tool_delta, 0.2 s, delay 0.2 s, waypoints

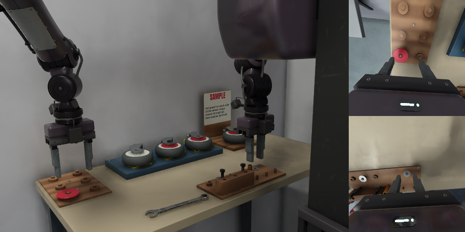R 229 313 915, 0 100 0, 81 0 58, 32. L -263 287 779, 0 100 0, 81 0 58, 68. Base. Camera 1202, -1 20 98, 100 3 0

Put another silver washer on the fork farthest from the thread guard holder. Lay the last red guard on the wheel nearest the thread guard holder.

R499500511500500500500 L494478531500500500500 B500500500
